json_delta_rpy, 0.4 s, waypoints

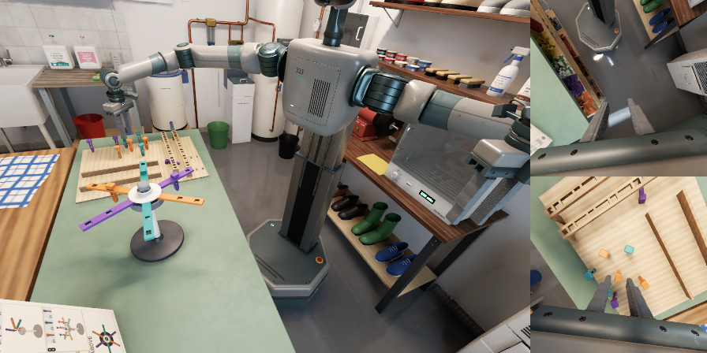R 542 -709 990, 0 0 -100, 88 48 0, 35. L 362 552 1273, -1 1 -100, -70 71 1, 44. Base. Camera 912 448 1595, -63 -49 -60, -67 74 10

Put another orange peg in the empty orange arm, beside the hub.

{"right": {"position": {"x": -0.2, "y": 1.0, "z": -31.4}, "rotation": {"roll": 0.0, "pitch": -0.4, "yaw": 4.4}}, "left": {"position": {"x": 0.0, "y": -0.1, "z": 0.1}}, "base": {"forward": 0.0, "left": -0.1, "turn_left": 0.0}}
